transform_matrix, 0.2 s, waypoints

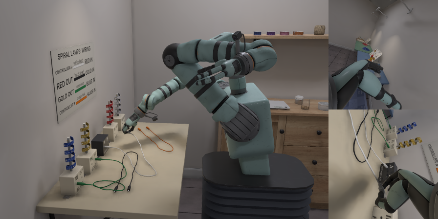R 587 -289 74, 37 -28 -88, 58 81 -1, 3, tips 14 28 90, 15 48 92, 6 37 56. L 216 379 508, 95 -5 -30, -4 -100 4, 81, tips 13 10 103, 18 -89 104, 3 -89 105. Base. Camera 222 1227 659, 10 -95 -28, -99 -11 0
right matrix: -0.720 0.584 0.375 0.587 0.513 0.812 -0.278 -0.289 -0.467 -0.008 -0.884 0.074; gripper: 0.003; thumb: 0.014 0.028 0.090; index: 0.015 0.048 0.092; middle: 0.006 0.037 0.056
left matrix: 0.302 -0.039 0.953 0.216 0.025 -0.999 -0.049 0.379 0.953 0.038 -0.300 0.508; gripper: 0.081; thumb: 0.013 0.010 0.103; index: 0.018 -0.089 0.104; middle: 0.003 -0.089 0.105
base: 0.000 0.000 0.000

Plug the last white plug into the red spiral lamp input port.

right matrix: -0.791 0.449 0.415 0.594 0.395 0.893 -0.215 -0.316 -0.467 -0.007 -0.884 0.080; gripper: 0.000; thumb: 0.015 0.032 0.089; index: 0.016 0.043 0.089; middle: 0.006 0.037 0.054
left matrix: 0.302 -0.039 0.952 0.216 0.027 -0.998 -0.049 0.379 0.953 0.040 -0.301 0.508
